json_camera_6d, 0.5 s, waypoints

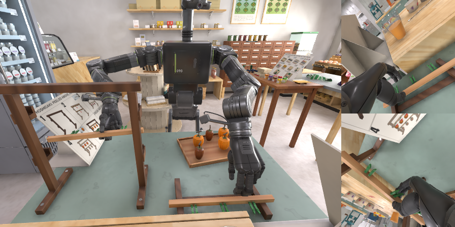R -238 71 554, 19 41 -89, 4 91 42, 10, tips 15 33 124, 23 58 126, 6 58 125, -10 43 56, -22 42 51. L 189 203 457, 0 90 43, -5 -43 90, 34, tips 15 -22 125, 24 -72 125, 7 -71 125, -10 -40 66, -22 -39 59. Base. Camera 491, -1 -90 -43
{"right": {"position": [-0.238, 0.071, 0.554], "rotation": [-0.981, 0.117, -0.154, 0.042, 0.906, 0.421], "gripper": 0.010, "thumb": [0.015, 0.033, 0.124], "index": [0.023, 0.058, 0.126], "middle": [0.006, 0.058, 0.125], "ring": [-0.010, 0.043, 0.056], "little": [-0.022, 0.042, 0.051]}, "left": {"position": [0.189, 0.203, 0.457], "rotation": [-0.999, 0.022, -0.044, -0.049, -0.429, 0.902], "gripper": 0.034, "thumb": [0.015, -0.022, 0.125], "index": [0.024, -0.072, 0.125], "middle": [0.007, -0.071, 0.125], "ring": [-0.010, -0.040, 0.066], "little": [-0.022, -0.039, 0.059]}, "base": [0.000, 0.000, 0.000]}

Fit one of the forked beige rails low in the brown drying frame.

{"right": {"position": [-0.234, 0.096, 0.508], "rotation": [-0.982, 0.095, -0.164, 0.015, 0.901, 0.434], "gripper": 0.000, "thumb": [0.018, 0.060, 0.113], "index": [0.021, 0.044, 0.120], "middle": [0.005, 0.044, 0.118], "ring": [-0.010, 0.042, 0.056], "little": [-0.021, 0.042, 0.051]}, "left": {"position": [0.192, 0.261, 0.484], "rotation": [-0.999, 0.022, -0.043, -0.049, -0.429, 0.902], "gripper": 0.034, "thumb": [0.015, -0.021, 0.125], "index": [0.024, -0.071, 0.126], "middle": [0.007, -0.071, 0.125], "ring": [-0.010, -0.040, 0.066], "little": [-0.021, -0.039, 0.059]}, "base": [0.000, 0.000, 0.000]}
